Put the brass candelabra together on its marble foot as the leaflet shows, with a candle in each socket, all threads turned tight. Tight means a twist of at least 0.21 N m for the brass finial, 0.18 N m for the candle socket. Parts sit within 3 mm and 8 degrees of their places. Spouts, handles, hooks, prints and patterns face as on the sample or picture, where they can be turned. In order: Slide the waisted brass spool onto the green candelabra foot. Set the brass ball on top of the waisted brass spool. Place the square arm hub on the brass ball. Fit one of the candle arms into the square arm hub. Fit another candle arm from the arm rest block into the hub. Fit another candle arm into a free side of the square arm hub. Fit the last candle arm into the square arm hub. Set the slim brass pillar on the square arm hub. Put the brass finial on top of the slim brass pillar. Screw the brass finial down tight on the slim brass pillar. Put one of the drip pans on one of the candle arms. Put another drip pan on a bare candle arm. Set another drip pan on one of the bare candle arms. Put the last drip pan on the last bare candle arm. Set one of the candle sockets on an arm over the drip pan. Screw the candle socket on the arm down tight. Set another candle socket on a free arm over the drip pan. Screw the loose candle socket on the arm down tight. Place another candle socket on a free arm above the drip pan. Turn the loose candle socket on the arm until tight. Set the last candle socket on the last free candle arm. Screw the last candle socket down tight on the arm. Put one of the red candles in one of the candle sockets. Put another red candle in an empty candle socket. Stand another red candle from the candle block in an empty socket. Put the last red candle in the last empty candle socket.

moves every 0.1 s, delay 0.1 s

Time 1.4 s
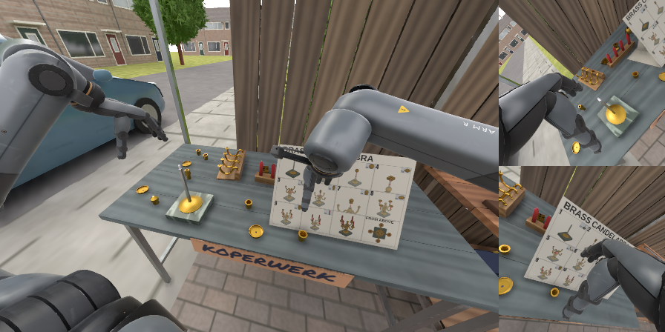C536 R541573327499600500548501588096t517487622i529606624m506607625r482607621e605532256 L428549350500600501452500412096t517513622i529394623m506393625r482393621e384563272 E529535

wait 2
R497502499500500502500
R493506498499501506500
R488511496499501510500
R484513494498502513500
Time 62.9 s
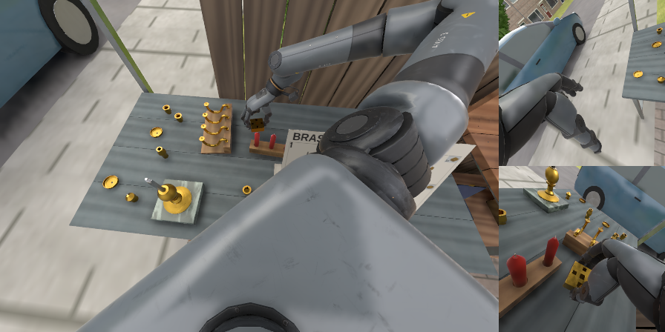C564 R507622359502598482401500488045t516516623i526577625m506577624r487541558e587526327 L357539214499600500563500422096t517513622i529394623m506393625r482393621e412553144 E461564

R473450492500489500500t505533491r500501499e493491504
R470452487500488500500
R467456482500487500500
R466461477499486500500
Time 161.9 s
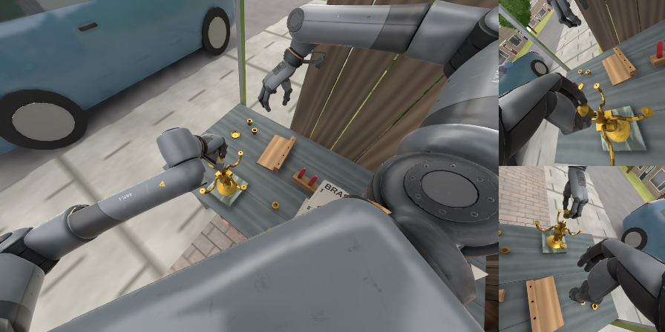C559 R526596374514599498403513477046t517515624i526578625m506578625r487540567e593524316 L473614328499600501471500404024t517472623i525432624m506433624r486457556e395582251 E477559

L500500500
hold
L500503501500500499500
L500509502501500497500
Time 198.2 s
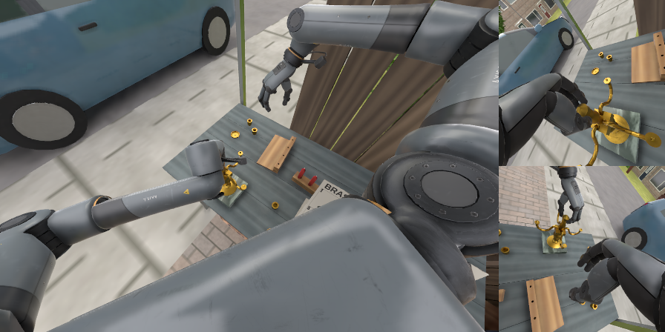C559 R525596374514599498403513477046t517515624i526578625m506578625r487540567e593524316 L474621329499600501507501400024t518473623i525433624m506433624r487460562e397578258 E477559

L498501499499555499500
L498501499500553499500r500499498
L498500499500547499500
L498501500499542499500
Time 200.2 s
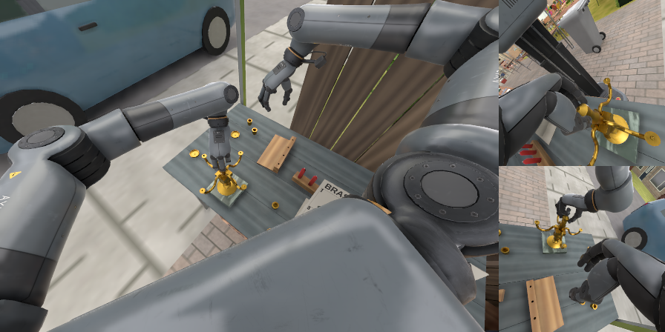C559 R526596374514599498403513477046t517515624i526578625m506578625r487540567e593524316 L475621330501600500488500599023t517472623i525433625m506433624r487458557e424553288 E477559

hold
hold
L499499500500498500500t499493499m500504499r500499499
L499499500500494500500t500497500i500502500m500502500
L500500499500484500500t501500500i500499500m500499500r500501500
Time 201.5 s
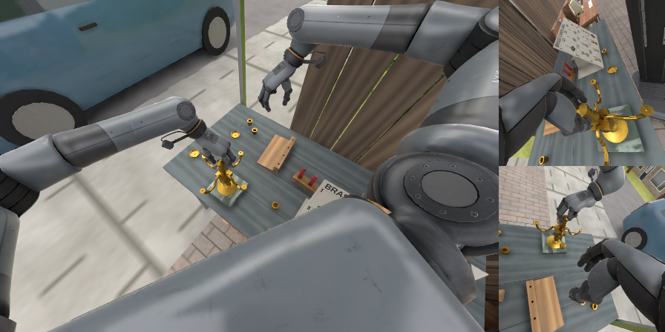C559 R526596374514599498403513477046t517515624i526578625m506578625r487540567e593524316 L474622330500600500402499518032t517476624i526428625m506428625r487458557e398554272 E477559

L500501499501455500500r500501506
L501500499501458499500r500500505
L502500498501461499500
L503500498500459499500r500500502e494532480
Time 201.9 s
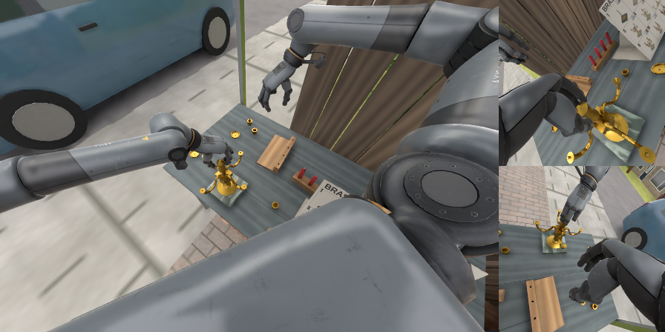C559 R526596374514599498403513477046t517515624i526578625m506578625r487540567e593524316 L474622329499600500411500454033t517478624i526428625m506428625r487460564e389550263 E477559

L502500499500453500500
L501500500501449500500r500500501
L501499501502448500500r500500501
L502499501501451501500
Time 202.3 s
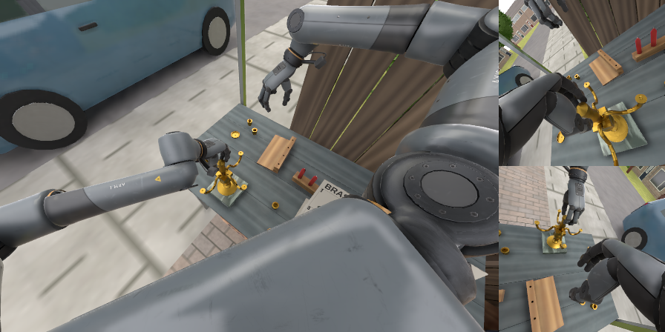C559 R526596374514599498403513477046t517515624i526578625m506578625r487540567e594524316 L474622329500600500461500408033t517478624i526428625m506428625r487460566e389566256 E477559

L501499501501457501500
L501500501501471501500
L500500500500487501500
hold
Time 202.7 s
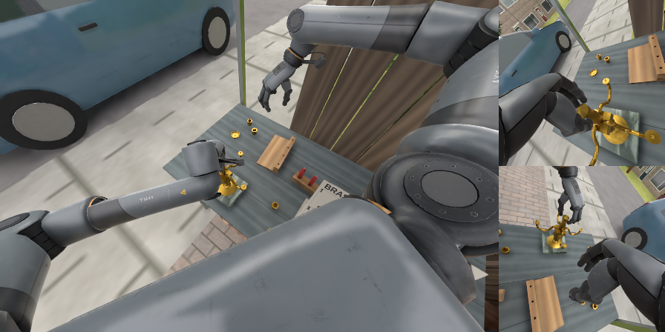C559 R525596374514599498403513477046t517515624i526578625m506578625r487540567e593524316 L474621329500600501513501401033t517478624i526428625m506428625r487460566e397578258 E477559

hold
Lt499500500i500501500
Lt499495500i499506500m500505500
hold
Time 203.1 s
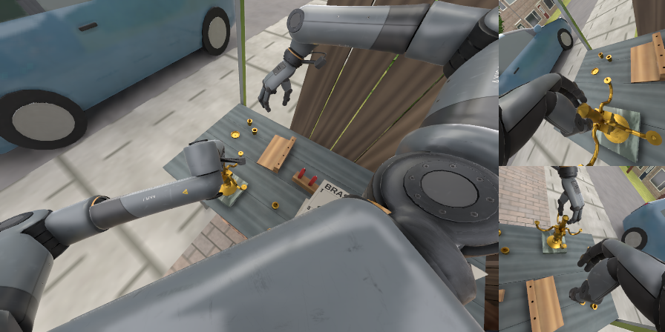C559 R526596374514599498403513477046t517515624i526578625m506578625r487540567e593524316 L474621329500600500514500401033t517478624i526429625m506428625r487460566e399579259 E477559

Lt500495500i499506500m500505500
Lt500501500i500501499m500505500
Lt501499500i500503499m500501500
Lt501495499i500505499m500501499
Lt501490498i499507499m500503498r500500497
hold
L500500499500509500500m500504499r500500497
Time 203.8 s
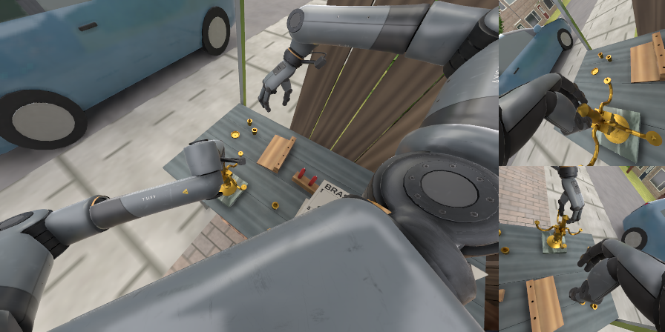C559 R526596374514599498403513477046t517515624i526578625m506578625r487540567e593524316 L474621329500600500514500401024t517474624i525433625m506433624r487460566e399579259 E477559

L500500499500523500500t501491498i499507498r500500497
L500501499500537500500r500500497e476475490
L499501498499546499500t500493498i500506498m500503499r500500497
L499501498499549499500t501492498r500500497
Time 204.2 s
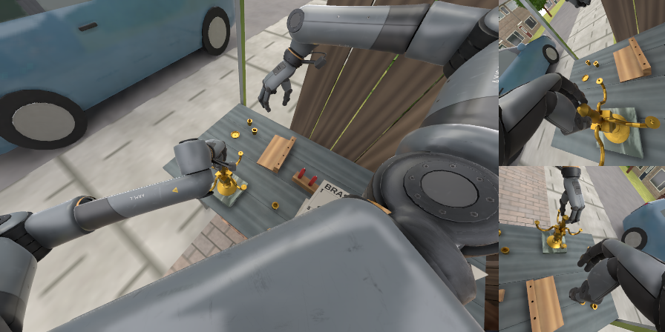C559 R526596374514599498403513477046t517515624i526578625m506578625r487540567e593524316 L474622329499600501483500402023t517473623i525433625m506434624r487460562e393573257 E477559

L499501499499550499500i499508498m500504498
L499501499499548500500t501491498m500505498r500499498
L498501499500544500500r500499498
L498501499500542500500m500505499
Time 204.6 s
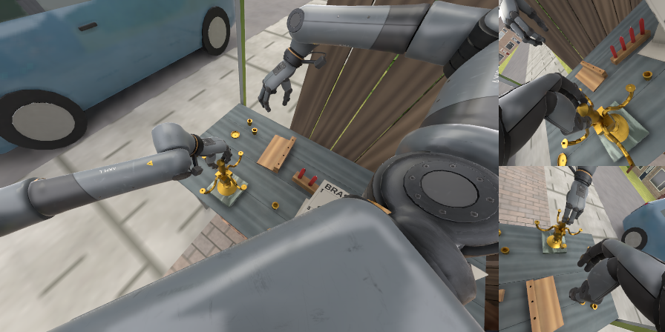C559 R526596374514599498403513477046t517515624i526578625m506578625r487540567e593524316 L474621329499600500422500438023t517473623i525432625m506433624r487459559e387557259 E477559

L498501499499542500500r500499499
L499501499499544500500
L499501499499548500500
L499500499499551500500
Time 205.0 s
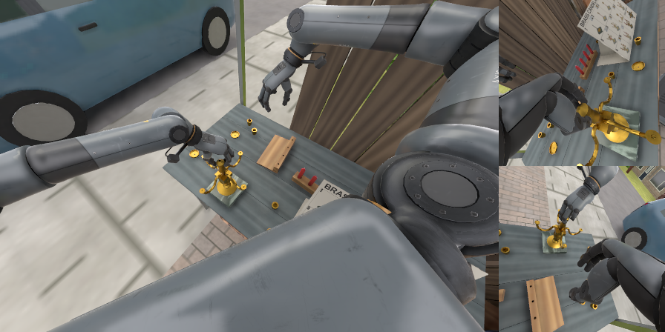C559 R525596374514599498403513477046t517515624i526578625m506578625r487540567e593524316 L474621330500600502400500496023t517473623i525432625m506433624r487458557e392552267 E477559

L499500500499552500500
L500500500499552500500e541503530
L500500500500552501500
L499500500500551501500e541494524
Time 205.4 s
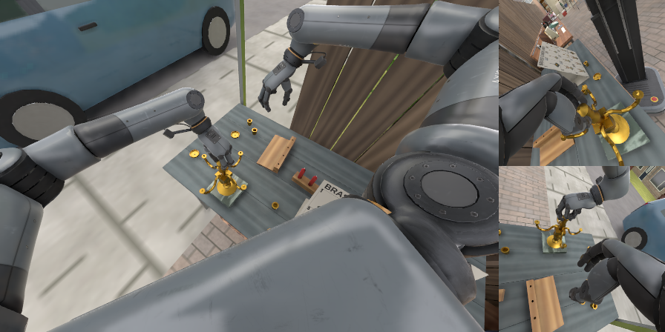C559 R526596374514599498403513477046t517515624i526578625m506578625r487540567e593524316 L474622330501600500424501566023t516473623i525433625m506434624r487458557e407555279 E477559

L499500500500545501500t501492498i500506499m500504499r500499499
L499500500500537500500t500493499m500503499
L499500500500522500500
Lr500500501
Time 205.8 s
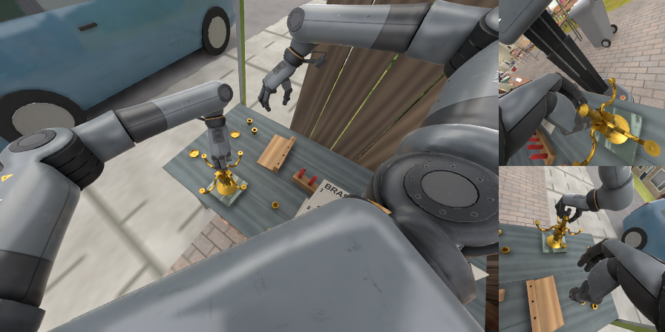C559 R525595374514599498403513477046t517515624i526578625m506578625r487540567e593524316 L474621330501600500481500598024t516473623i525433625m506434624r486457556e422554287 E477559

hold
hold
L499500500500498500500t501493498i500504499m500502499
L499500500500494500500t501498500i500501500m500501500
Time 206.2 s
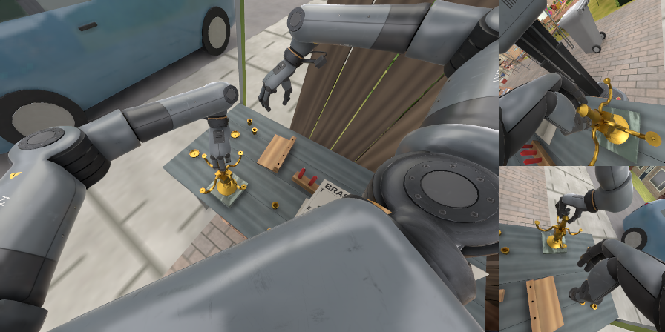C559 R526595374514599498403513477046t517515624i526578625m506578625r487540567e593524316 L475621330501600500488500599024t515474624i525433625m506434624r486457557e424554288 E477559

L499500500500483500500t500501500i500499500m500499500
L499500500500470500500t500502500i500499500m500499500e479501491
L499501499501457500500t500502500i500498500m500498500
L499501499501449500500t500503500i500498500m500498500e459502478
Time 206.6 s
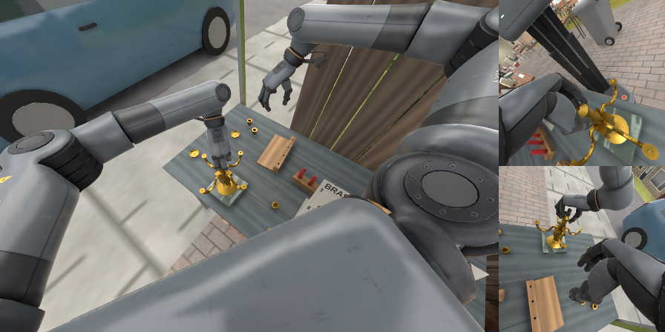C559 R525595374514599498403513477046t517515624i526578625m506578625r487540567e593524316 L474621330501600500464500593027t515475624i525432625m506432625r486457557e419554286 E477559

L500500499500445500500t500504500i500496500m500497500
L500499499500443499500e456498468
L500500498500443499500
L500500498500445499500t501500500r500502504e465487469
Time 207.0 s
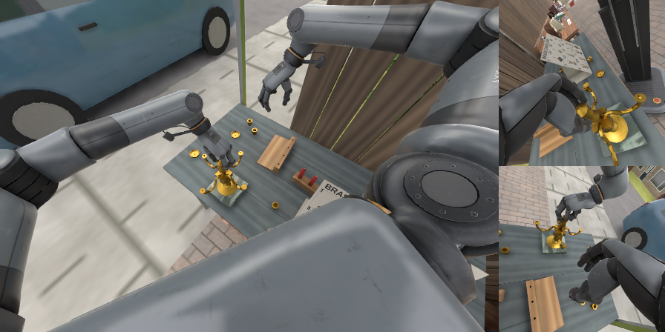C559 R526596374514599498403513477046t517515624i526578625m506578625r487540567e593524316 L474622330499600501409499540034t515479624i526428625m506429625r486457557e401555275 E477559

L500500498501450499500r500501505
L501499498501456499500r500501505e480491478
L503499498500459499500i500501500r500501503e486516477
L503500498500459499500r500501502e492539475
